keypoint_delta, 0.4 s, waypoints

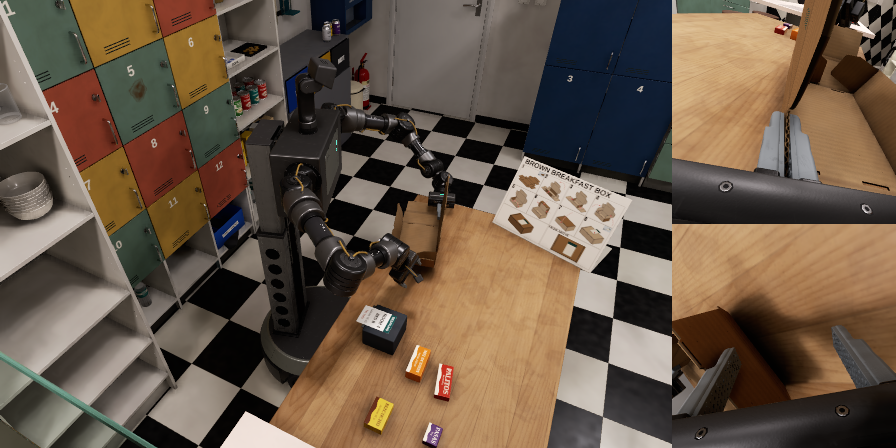R 227 1232 1185, 35 85 40, -56 53 -63, 87. L 393 1249 1527, -19 17 -97, -98 -1 19, 3. Base. Camera 1305, -2 64 77, 100 3 0

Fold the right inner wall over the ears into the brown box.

R474481589559514421455512488 L499502499506500499497500501 B500500500
